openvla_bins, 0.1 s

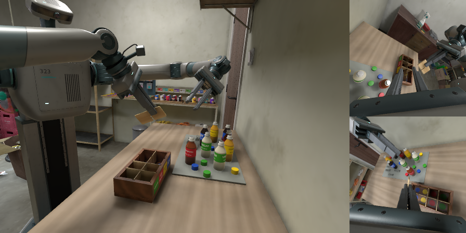R -78 -21 608, 47 66 59, -7 69 -72, 3. L 70 -49 667, -55 71 -44, -71 -67 -20, 32. Base. Camera 1180, 4 -97 -24

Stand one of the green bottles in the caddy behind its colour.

129 136 131 119 125 139 0 135 134 128 139 127 120 64 128 128 128
